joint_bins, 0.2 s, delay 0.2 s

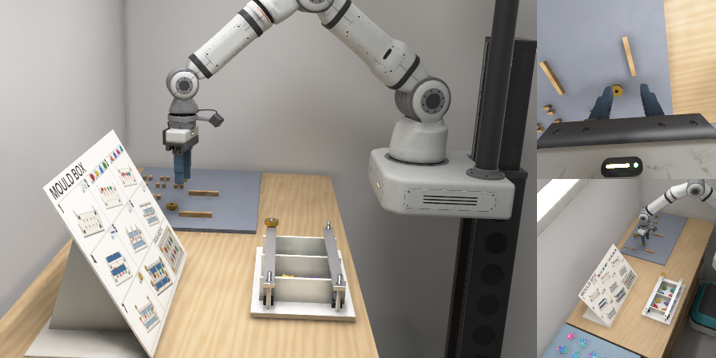R joints -15 46 86 0 49 25, 651 161 106, -1 0 -100, 17 98 0, 42. Torso joints 586. Base. Camera 431 1721 537, 1 -96 -27, -100 -2 4

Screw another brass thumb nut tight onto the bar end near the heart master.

131 136 123 129 125 116 98 128 128 128 128
